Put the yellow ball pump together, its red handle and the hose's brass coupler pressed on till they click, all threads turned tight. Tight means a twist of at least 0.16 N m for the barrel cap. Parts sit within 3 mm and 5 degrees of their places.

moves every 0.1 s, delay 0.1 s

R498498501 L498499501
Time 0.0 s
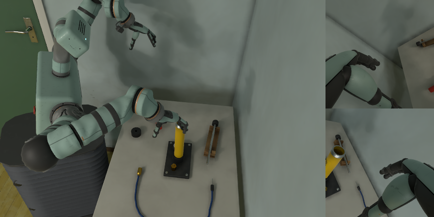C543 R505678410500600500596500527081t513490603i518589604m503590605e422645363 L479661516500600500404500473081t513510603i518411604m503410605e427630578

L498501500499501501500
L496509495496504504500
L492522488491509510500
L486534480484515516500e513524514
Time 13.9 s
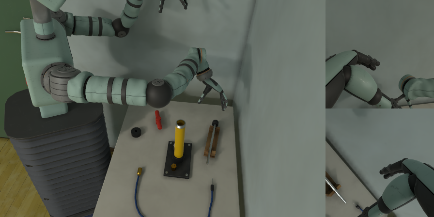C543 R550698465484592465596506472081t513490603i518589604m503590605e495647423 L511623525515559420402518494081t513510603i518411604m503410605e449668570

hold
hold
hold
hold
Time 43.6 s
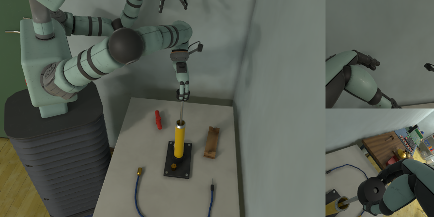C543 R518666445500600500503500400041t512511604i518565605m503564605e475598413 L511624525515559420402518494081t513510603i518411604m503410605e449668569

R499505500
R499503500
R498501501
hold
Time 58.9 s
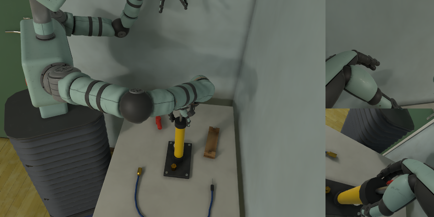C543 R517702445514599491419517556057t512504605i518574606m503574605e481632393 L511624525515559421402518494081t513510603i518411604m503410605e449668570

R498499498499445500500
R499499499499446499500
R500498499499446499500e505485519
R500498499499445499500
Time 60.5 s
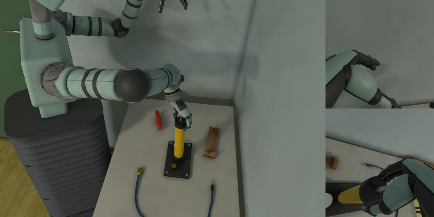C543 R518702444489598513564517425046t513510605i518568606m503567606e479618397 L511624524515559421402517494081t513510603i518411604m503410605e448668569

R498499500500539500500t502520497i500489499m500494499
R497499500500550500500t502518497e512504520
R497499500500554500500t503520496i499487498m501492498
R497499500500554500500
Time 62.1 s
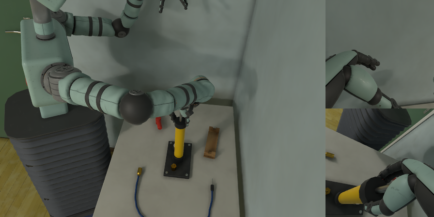C543 R517702445512599487430517569041t511511604i518566605m503565605e479632390 L511624525515559420402517494081t513510603i518411604m503410605e449668569

R499499500500554499500
R499499500500552499500t504516498i500491499m500495499e483492485
R499499500501542499500t501505500i500497500m500498500
R499498500501530499500t500499500i500501500m500501500
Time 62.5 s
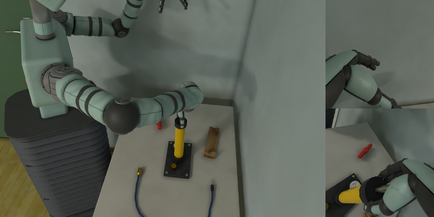C543 R518702445499598482503518598042t511512604i518566605m503565605e471631381 L511624525515559420402517494081t513510603i518411604m503410605e449668570

R498498500500517499500t500499500
R498499501500504499500t501498500i500501500m500501500
R498499501500489500500t501497500i500502500m500502500
R498499500500475500500t501494500i500505500m500505500
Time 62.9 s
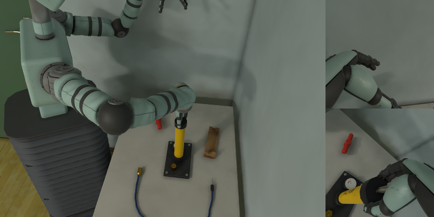C543 R517702445494599484530517594046t510510604i518568605m503567605e468629379 L511624525515559420402518494081t513510603i518411604m503410605e448668569

R498499500500461499500i500506500m501508500
R497498500499451499500t501497500i500504500m501505500
R497498501500447500500
R497498501500446500500
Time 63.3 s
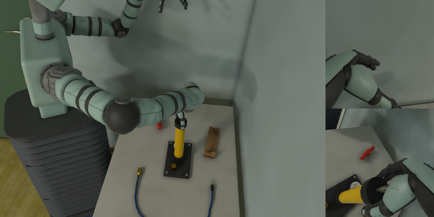C543 R517702444504598483477518596057t511505604i518574605m503574605e473632383 L511623524515559421402518494081t513510603i518411604m503410605e448668569

R497498500500445500500t501500500e520499526
R498498499499445499500
R498498499499445499500
R498498499499446500500
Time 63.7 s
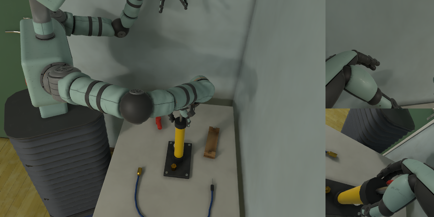C543 R517702445515599492413517547057t512505604i518574605m504574605e481632393 L511624524515559421402517494081t513510603i518411604m503410605e448668569

R499498499499446499500
R499498499499445499500
R499498498499445499500
R500498498499446499500e502484515
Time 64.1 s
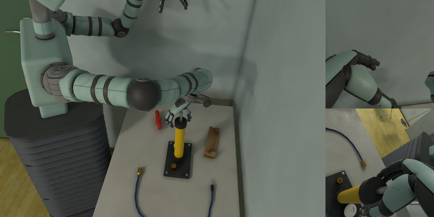C543 R517702444516599506407517468057t513505604i518574605m504574605e486629402 L511624524515559421402517494081t513510603i518411604m503410605e448668569

R500498499499445499500
R500498500499445499500
R501498500500446500500
R501498500500446500500
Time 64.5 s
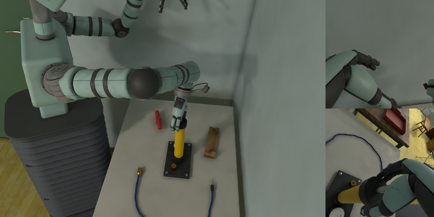C543 R517702444507598516462517409057t513505604i518574605m504574605e485622406 L511623525515559420402518494081t513510603i518411604m503410605e449668569

R500498500500446499500
R500498500500448499500t500504500i500498500m500497500
R500498501500458500500t500506500i500492500m500492500
R499498501500470500500t500501500i500497500m500496500
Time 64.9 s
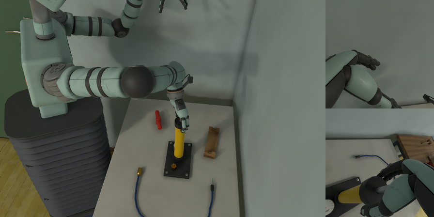C543 R518702444493598516541517411056t513505604i518574605m504574605e481618401 L511623525515559420402518494081t513510603i518411604m503410605e449668569

R499499500500484500500t500507500i500497500
Rt501514499i500493500m500497500
Rt501521497i499488499m500494499
hold
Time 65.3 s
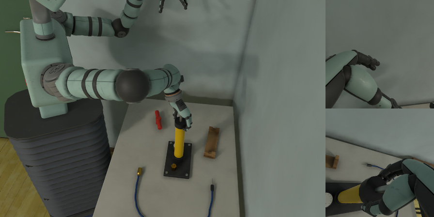C543 R518702444488598513565517426047t513510604i518569605m504569605e479618397 L511623524515559420402518494081t513510603i518411604m503410605e449668569

Rt501520496i500487498m500494499
hold
R499498500500502500500
R499498500500512500500
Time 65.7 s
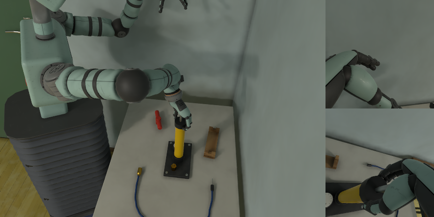C543 R517702444489598513565517426042t513512604i518567605m504567605e479618397 L511623525515559420402518494081t513510603i518411604m503410605e449668569

R499499500500524500500
R498499499500538500500
R497499499500549500500
R497499499500554500500
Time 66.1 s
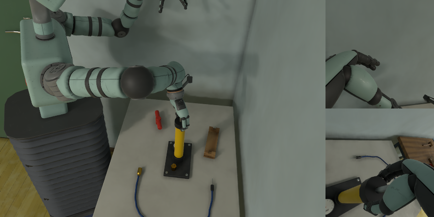C543 R518702444494598516535517408042t512512604i519567605m504567605e482619401 L510623525515559420402518494081t513510603i518411604m503410605e449668569

R497498500500555500500
R496499500500554500500e508510509
R496499500500554500500
R497499501500554500500t504521496
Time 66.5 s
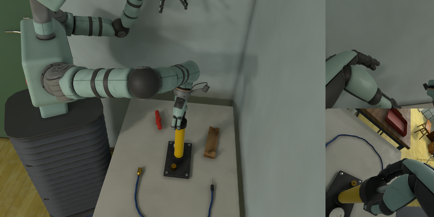C543 R517702444510599514447517417042t512512604i519567605m504567605e486623406 L511623525515559420402518494081t513510603i518411604m503410605e449668569

R496499501500554500500
R497499501501554500500
R497499501501554500500
R497499501500554500500
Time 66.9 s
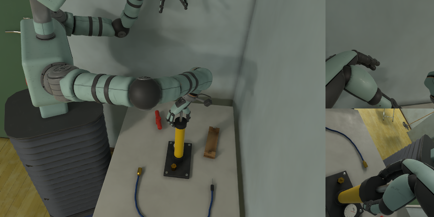C543 R517702445517599504405517474042t513512604i519567605m504566605e486629402 L511624525515559420402517494081t513510603i518411604m503410605e449668569

R498499501500554500500
R498499501500554499500e487505478
R498499501500554499500
R498499501501554499500
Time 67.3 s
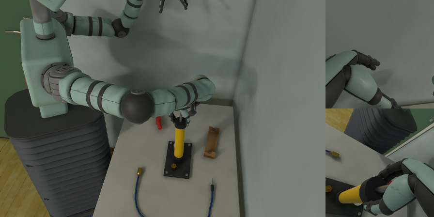C543 R517702445513598488423518561042t512512604i518567605m504566605e481633393 L511624524515559420402517494081t513510603i518411604m503410605e449668569

R499499501501554499500
R499499501500554500500
R499499501500552500500t504516498i499491499m500496499
R499498501501542499500t501505500i500497500m500499500
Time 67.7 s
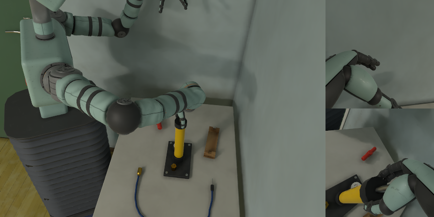C543 R518703445500598482493518598042t511512604i518567605m503567605e473632383 L511624524515559420402518494081t513510603i518411604m503410605e448668569

R499498501501530499500t500499500i500501500m500501500e492493495
R499499501500517499500t500499500i500501500m500501500
R498499501500504499500t501498500i500502500m500502500
R498498501500489499500t501498500i500502500m500502500
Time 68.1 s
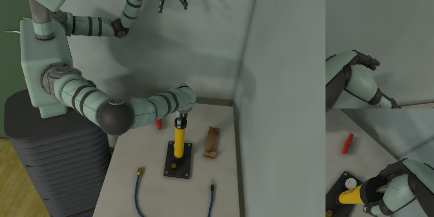C543 R517703445494599484531517593046t511510604i518568605m503568605e468630380 L510623524515559420402518494081t513510603i518411604m503410605e449668569

R498498501499475499500t501494500i500505500m500505500
R497499501499461500500t501494500m500505500
R497499500500451500500t501496500
R497498500500446500500t501499500i499502500
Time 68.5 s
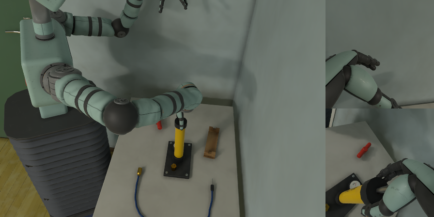C543 R517703445502598482487518598056t512504605i518573605m503573605e471631382 L511623524515559421402518494081t513510603i518411604m503410605e449668569

R497498500500445500500i499501500
R498498500500446500500
R498498500500446500500
R498498499499445499500e516494527
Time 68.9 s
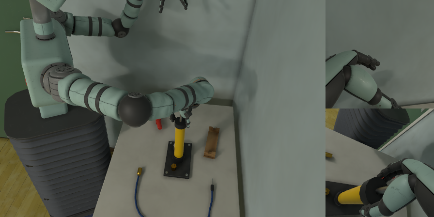C543 R517703445514599491419517556057t512504604i518574606m503574605e480633390 L511624524515559421402517494081t513510603i518411604m503410605e449668569

R498498499499445499500
R498498499499446499500
R499498498499446499500
R500498498499445499500
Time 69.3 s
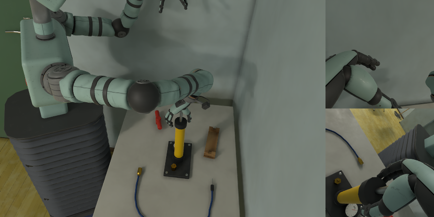C543 R517703445517599503402517488057t513504604i518574605m503574605e485630400 L511624525515559421402517494081t513510603i518411604m503410605e449668569

R500498499499445499500t500501500
R500499499499445499500e500484511
R500498499499445499500
R500498500500445499500
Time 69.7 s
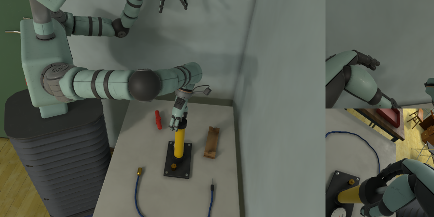C543 R517703444509598515443517419057t513504604i518574605m503574605e486624405 L511624524515559420402517494081t513510603i518411604m503410605e449668569

R501498500500445499500
R501498500500446499500
R500499500500448499500i500498500m500497500
R500498501500458500500i500492500m500492500
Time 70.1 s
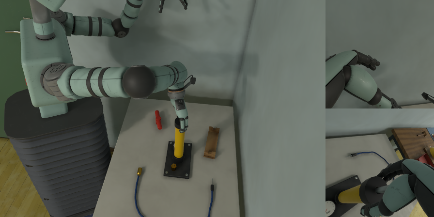C543 R518703444496598517523518404057t513505604i518574605m503574605e483619402 L511623525515559420402518494081t513510603i518411604m503410605e449668569

R499498501500470500500t500502500i501500500m500499500
R499498501500484499500t500510500i500497500m500499500
R499499500500497500500t501517498i500493499m500497499
R499499500500511500500t501521497i499488499m500494499
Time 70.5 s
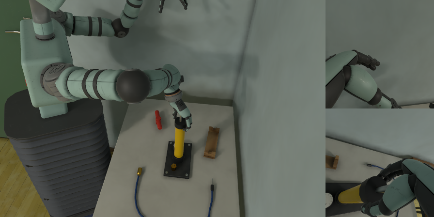C543 R518703444489598513565517426048t513510605i518570606m503570605e479618397 L511623524515559421402518494081t513510603i518411604m503410605e449668569

R499498500500525500500i500489499m500494499
R498498499500539500500t502520496i499487498m500493499
R498499499500550500500
R497499500500554500500
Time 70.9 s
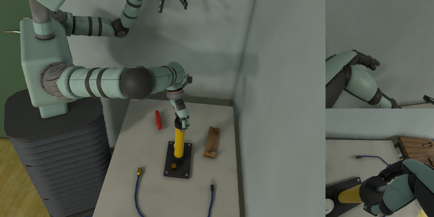C543 R517703444495598517526517405042t512512604i518567605m503566605e482619401 L511624525515559420402518494081t513510603i518411604m503410605e449668569

R497498500500555500500
R497498500500555500500
R497498500500555500500e505512502
R497498500500555500500
